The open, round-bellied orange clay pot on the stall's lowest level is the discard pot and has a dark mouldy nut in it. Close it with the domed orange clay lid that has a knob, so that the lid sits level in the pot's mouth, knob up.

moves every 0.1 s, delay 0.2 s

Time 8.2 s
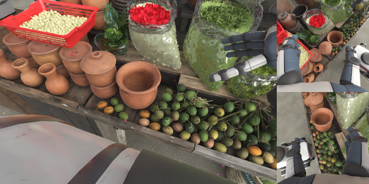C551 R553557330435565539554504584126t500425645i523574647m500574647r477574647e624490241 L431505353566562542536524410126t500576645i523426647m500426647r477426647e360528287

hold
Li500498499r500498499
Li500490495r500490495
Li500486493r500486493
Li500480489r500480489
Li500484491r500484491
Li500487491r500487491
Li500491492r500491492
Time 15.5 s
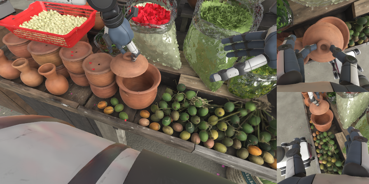C551 R553557330435565539554504584126t500425645i523574647m500574647r477574647e624490241 L489580363520595522572500431032t500527644i523422645m500478646r477422645e401512329

hold
L500501500
hold
hold
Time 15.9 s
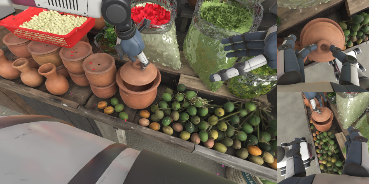C551 R553557330435565539554504584126t500425645i523574647m500574647r477574647e624490241 L496587361522595520568500427032t500527644i523422645m500478646r477422645e407513332

hold
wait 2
L500500500
hold
hold
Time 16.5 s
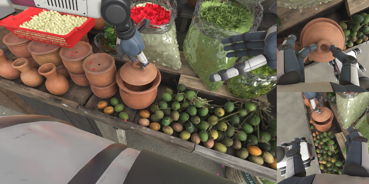C551 R553557330435565539554504584126t500425645i523574647m500574647r477574647e624490241 L495587361522595520568500427032t500527644i523422645m500478646r477422645e407513332

hold
L499504501
L499510502
L500514501500500501500
L500514500
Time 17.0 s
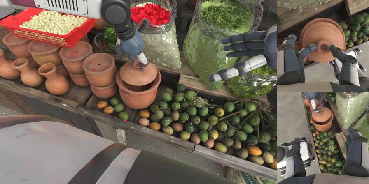C551 R553557330435565539554504584126t500425645i523574647m500574647r477574647e624490241 L495588362522595520568500427032t500527644i523422645m500478646r477422645e407514332

L500512500
L500510500e501508502
L500508500
L500506500
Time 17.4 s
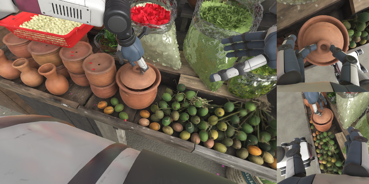C551 R553557330435565539554504584126t500425645i523574647m500574647r477574647e624490241 L495594362521596520568501427032t500527644i523422645m500478646r477422645e408516333

hold
hold
L499502500
hold
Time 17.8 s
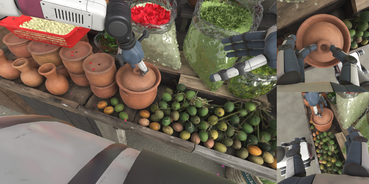C551 R553557330435565539554504584126t500425645i523574647m500574647r477574647e624490241 L495596362521596521568501427032t500527644i523422645m500478646r477422645e408518334

hold
Lt500484495m500524491
Lt500501500m500501500
L500502500t500502500m500499500
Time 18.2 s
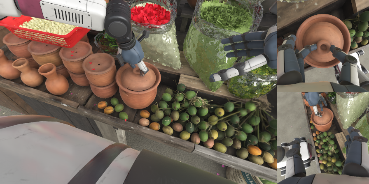C551 R553557330435565539554504584126t500425645i523574647m500574647r477574647e624490241 L495596362521595521568501427032t500527644i523422645m500478645r477422645e408518334

Lt500502500m500498500
Lt500501500
Lm500499500
L499495499t500509500i500492496m500489500r500492496
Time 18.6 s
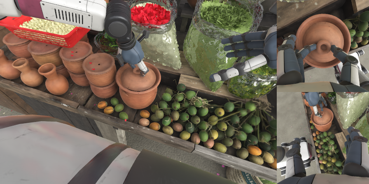C551 R553557330435565539554504584126t500425645i523574647m500574647r477574647e624490241 L495596362521596521568501427037t500530644i523422645m500476646r477422645e408518333

L499485499t500519500i500486492m500479500r500486492
L498473496t500517500i500483489m500482500r500483489
L495465490t500509500i500484489m500490500r500484489
L492462484t500502500i500488491r500488491e486485490
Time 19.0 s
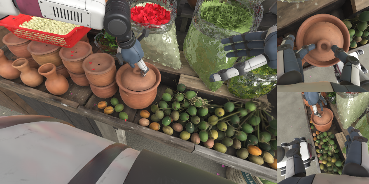C551 R553557330435565539554504584126t500425645i523574647m500574647r477574647e624490241 L495594362521596520568500427052t500537645i523416642m500467646r477416642e408516333

L489464479i500492494r500492494e482486488
L488470477e483488488
L488476478i500498498r500498498e485490489
L491485484e488495492
